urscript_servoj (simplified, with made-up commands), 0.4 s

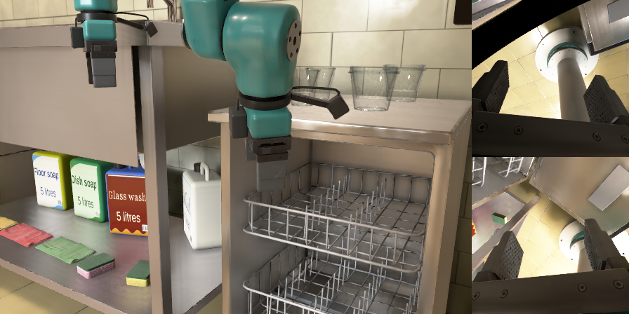R joints -24 70 103 -35 8 54, 584 99 674, 5 28 -96, 8 -96 -27, 77. L joints 24 31 139 95 -18 -102, 306 329 789, 0 0 -100, 32 -95 0, 94. Camera 494 -498 833, 8 97 -23, 100 -8 0
right: servoj([-0.4252, 1.2171, 1.7910, -0.6058, 0.1421, 0.9422])
right: rq_move(46)
left: servoj([0.4255, 0.5367, 2.4273, 1.6543, -0.3184, -1.7848])
left: rq_move(0)

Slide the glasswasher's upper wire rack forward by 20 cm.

right: servoj([-0.4528, 1.3497, 1.6824, -0.5443, -0.0776, 1.0996])
right: rq_move(68)
